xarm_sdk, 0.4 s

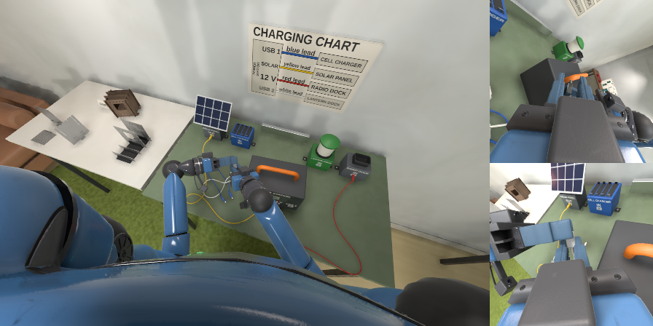R 460 114 203, 71 52 -47, 49 -85 -20, 15. L 482 127 226, 49 -85 -20, -50 -45 74, 28. Base. Camera 99 12 829, 53 9 -84, 17 -99 0
right.set_servo_cartesian([459.9, 113.8, 203.4, -157.6, -59.2, 10.1])
right.set_gripper_position(136)
left.set_servo_cartesian([482.0, 126.6, 225.9, 105.0, -40.0, 19.9])
left.set_gripper_position(253)
base.move(0.0, 0.0, 0.0)

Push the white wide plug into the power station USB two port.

right.set_servo_cartesian([459.9, 113.7, 203.5, -157.6, -59.2, 10.1])
right.set_gripper_position(0)
left.set_servo_cartesian([477.6, 135.0, 227.5, 104.9, -40.0, 20.0])
base.move(0.1, 0.0, 0.0)
